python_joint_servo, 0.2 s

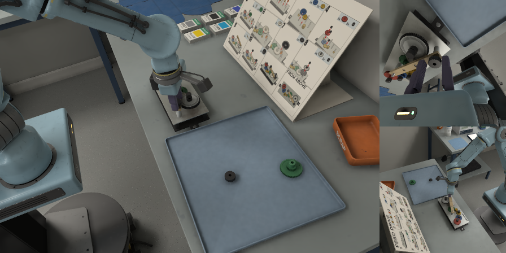R joints 45 28 38 110 -37 57 -157, 503 -128 88, 1 1 -100, -55 -83 -1, 33. Torso joints 405. Base. Camera 396 -674 589, 16 67 -73, 92 -36 -12
arm.servo_j([0.787, 0.484, 0.670, 1.916, -0.649, 1.003, -2.746])
arm.gripper.move(0.033)
torso.move(0.405)
base.move(0.000, 0.000, 0.000)

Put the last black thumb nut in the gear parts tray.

arm.servo_j([0.712, 0.449, 0.573, 1.937, -0.578, 0.970, -2.372])
